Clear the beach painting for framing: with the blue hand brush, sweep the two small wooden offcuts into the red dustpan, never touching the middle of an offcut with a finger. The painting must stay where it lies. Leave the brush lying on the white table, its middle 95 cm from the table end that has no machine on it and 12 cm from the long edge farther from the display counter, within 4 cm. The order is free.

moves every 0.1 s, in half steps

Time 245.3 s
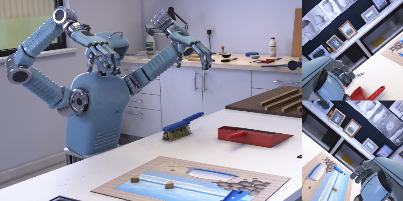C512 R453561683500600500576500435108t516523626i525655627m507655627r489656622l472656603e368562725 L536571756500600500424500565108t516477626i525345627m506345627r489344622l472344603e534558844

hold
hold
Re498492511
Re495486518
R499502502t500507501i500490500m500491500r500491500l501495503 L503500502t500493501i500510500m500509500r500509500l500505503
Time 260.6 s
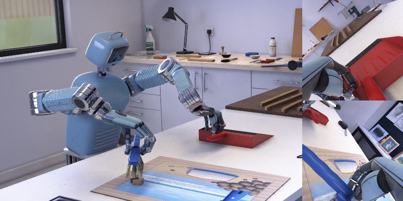C512 R478624647497600495600503505033t516559629i525609628m506609628r489608623l472606606e395591698 L557641746500600501439501421000t516420625i524407627m506406627r489406623l472407606e517580786

R439496497497464508500
R437496496497466508500 Ll500501500
R440496496497466508500
R448498499497470508500
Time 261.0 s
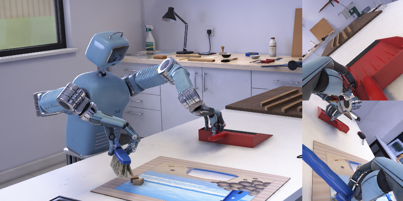C512 R465624646495600492595508531033t516559629i525609628m506609628r489608623l472606606e400591697 L557641746501600501439501421000t516420624i524406627m506406627r489407622l472407606e516580786

R458496501498476506500
R470496502499484504500
R482498502499490504500
hold
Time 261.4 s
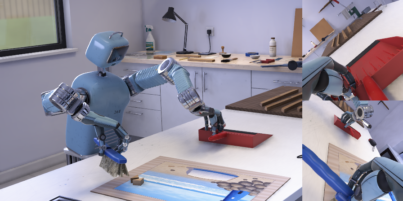C512 R458623646494599490590509543033t516559629i525609628m506609628r489608623l472606606e407591697 L557641746501600501439502421000t516420624i524406627m506406627r489407622l472407606e516580786

R499498502499498502500 Lt502485495
hold
hold
L498498503496504502500
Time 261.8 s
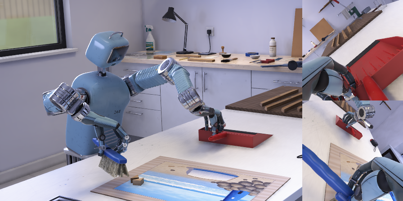C512 R458624646493599490589511544033t516559629i525609628m506609628r489608623l472606606e408590697 L557641746501600501439502421000t516420624i524406627m506406627r489407622l472408606e516580786

L497498505496508502500
L493498507497514501500
L491498510499522502500
L486498514499530502500
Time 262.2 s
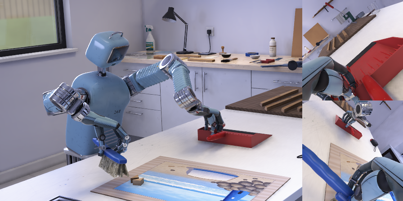C512 R458624646493599490589511544033t516559629i525609628m506609628r489608623l472606606e408590697 L556641747501600501430501428000t516420624i524405627m506406627r489408622l472408606e519575790

L486498517498534503500e515450546
L486498517498536503500e514452548
L488496518499538502500i498514495r500502499
L489498519499538502500
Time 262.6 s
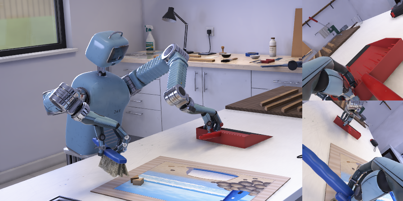C512 R458623646493599490589511544033t516559629i525609628m506609628r489608623l472606606e408590697 L553641751501600501416501446000t517420624i524404627m506407626r489410622l472408606e522565800

L491498520498538503500
L493498522499538504500
L494498523501538503500
L499498523499538502500
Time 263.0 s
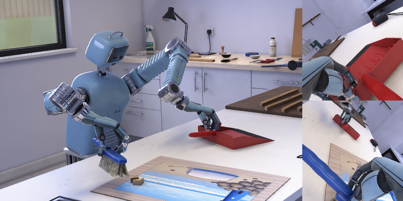C512 R458624646493599490589511544033t516559629i525609628m506609628r489608623l472606606e408590697 L552641755501600501404501473000t517420624i524404627m506407626r489410621l472408606e526560811

L502500523499538502500
L504500522501538503500e517486564
L504498522501538503500t500486495e516488569
L505498521499538504500e520496574
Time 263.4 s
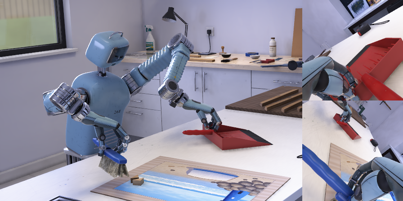C512 R458624646493599490589511544033t516559629i525609628m506609628r489608623l472606606e408590697 L552641760501600500400501506000t517420624i524404627m506407626r489410621l472408606e530557825

L509498523499538504500e520502578
L512500522501538503500e517506579
L511500519499538502500
L512500518499538502500
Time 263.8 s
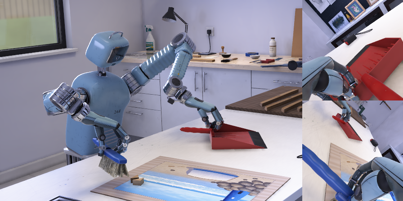C512 R458624646493599490589511544033t516559629i525609628m506609628r489608623l472606606e408590697 L554641764501600500406501534000t517420624i524404627m506407626r489411621l472408606e533558841

L515500517501538503500e520538588
L518500517501538503500
L519500515501536503500
L518500512501538503500e501534573
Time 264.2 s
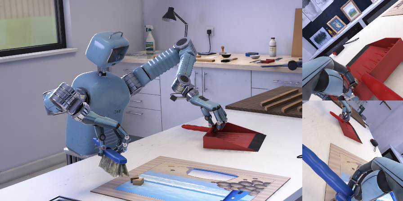C512 R458624646493599490589511544033t516559629i525609628m506609628r489608623l472606606e408590697 L558641767501600500419501559000t517420624i524404627m506407626r489411621l472408606e536565859

L519498511501538503500e499534567
L522500510501538503500
L520500506501538503500
L519502503501538503500e497520529
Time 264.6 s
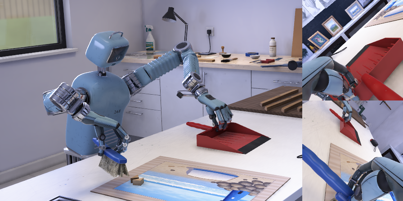C512 R458623646493599490589511544033t516559629i525609628m506609628r489608623l472606606e408590697 L562641769500600500439500579000t517420624i524404627m506407626r489411621l472408606e535571871

L521500502502538501500
L522500500502538501500e502512508
L521498497502540501500t499486496m500505497r500501500e507516500
L521500495502540501500e513520492
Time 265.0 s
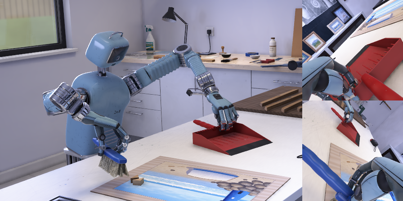C512 R458623646493599490589511544033t516559629i525609628m506609628r489608623l472606606e408590697 L567641769500600500464500593000t517420624i524404627m506407626r489411621l472408606e536574874

L519500493502538501500e517522482
L517500490500538500500e519526479
L516498487500540500500
L514498486500540500500
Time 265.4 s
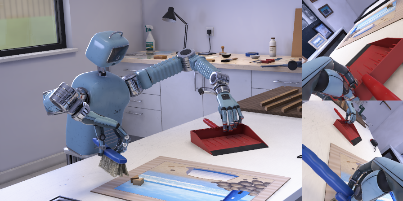C512 R458623646493599490589511544033t516559629i525609628m506609628r489608623l472606606e408590697 L571641767500600500488500599000t516420625i524405627m506407626r489411621l472408606e540580870

L513500485500540500500
L512498482500538500500
L512498479500538500500
L508498477500538500500e522544435
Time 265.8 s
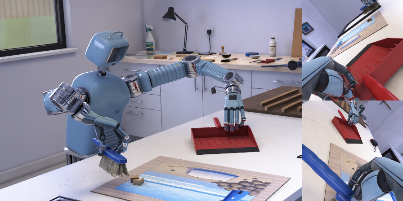C512 R458623646493599490589511544033t516559629i525609628m506609628r489608623l472606606e408590697 L575641762500600499521501598000t516420625i524405627m506407626r489411622l472408606e545587859

L507500476500538500500e520550427
L507502476503538499500e514546415
L502498472501536498500e508538406
L495500465503532499500
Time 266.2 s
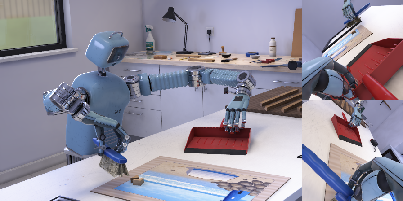C512 R458623646493599490589511544033t516559629i525609628m506609628r489608623l472606606e408590697 L576641757500600499545501589000t516420625i524405627m506407626r489411622l472408606e548597842

L486498457503526499500
L475498452501518498500
L469498450501510498500
L468498452
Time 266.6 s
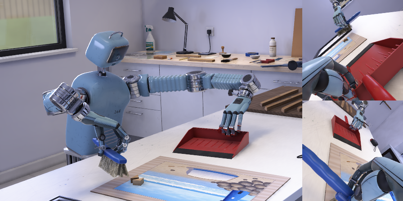C512 R458624646493599490589511544033t516559629i525609628m506609628r489608623l472606606e408590697 L571641746499600499560501580000t516420625i524406627m506407626r489410622l472408606e546599825

L470498455
L475498466
L483498479
L492498490
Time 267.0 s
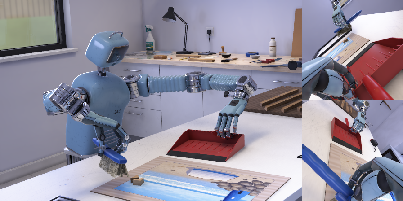C512 R458624646493599490589511544033t516559629i525609628m506609628r489608623l472606606e408590697 L566641739500600500560500580000t516421625i524406627m506407626r489410622l472408606e545599822

hold
hold
L499498502
R499498502
R502506501500502500500 L497498498501504498500
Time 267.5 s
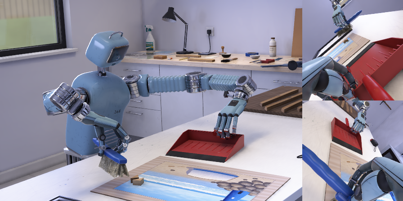C512 R458624646493599490589511544033t516559629i525609628m506609628r489608623l472606606e408590697 L566641738500600500561500580000t516421625i524406627m506407626r489410622l472408606e545599822

R504518501501504498500 L495498497501506498500
R510534499501508498500 L492498494502508501500
R513542499503510499500 L490498493502510501500
R513536499503508499500t501516498r500496499 L490498491501510498500t500486495i498512494m500504498r500503499
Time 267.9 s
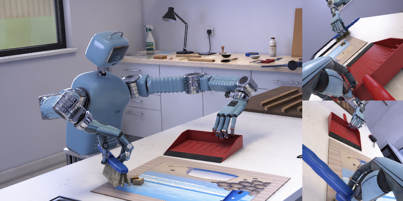C512 R460632646493599493591510539033t516559629i525609628m506609628r489608623l472606606e404594697 L564641737500600500566500575000t516421625i524406627m506407626r489410622l472408606e543600816

R507524500 L490498491501506498500
R503510502501502498500 L490498491
L491498489500502500500
R500498500 L491498489
